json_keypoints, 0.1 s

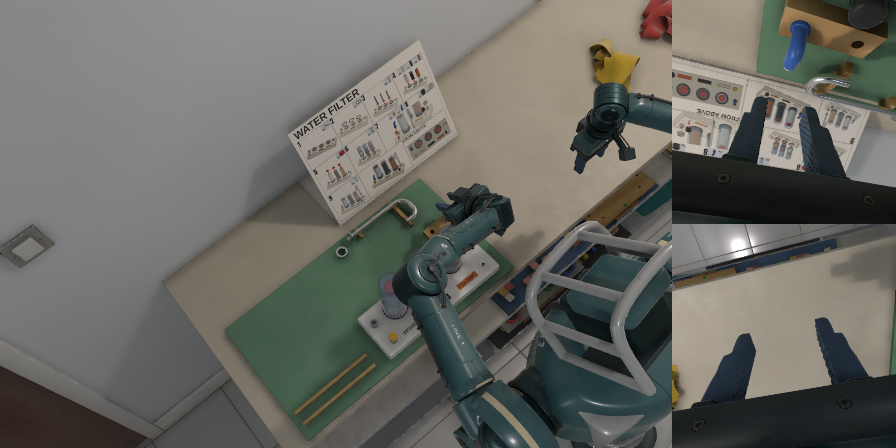R 361 -360 1063, 0 0 -100, 0 100 0, 54. L 551 -107 928, 74 4 -67, -5 100 0, 30. Base. Camera -45 462 2393, 44 -20 -88, -62 -78 -13
{"right": {"points": [360.5, -359.6, 1182.6, 361.1, -397.0, 1062.6, 360.9, -322.7, 1062.5]}, "left": {"points": [462.2, -112.2, 1009.4, 549.3, -82.3, 928.5, 552.1, -132.3, 928.5]}, "base": [0.0, 0.0, 0.000]}

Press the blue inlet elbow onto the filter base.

{"right": {"points": [360.3, -359.6, 1182.5, 360.9, -396.9, 1062.6, 360.7, -322.7, 1062.4]}, "left": {"points": [461.2, -111.1, 989.6, 549.8, -81.5, 910.2, 552.5, -131.5, 910.4]}}
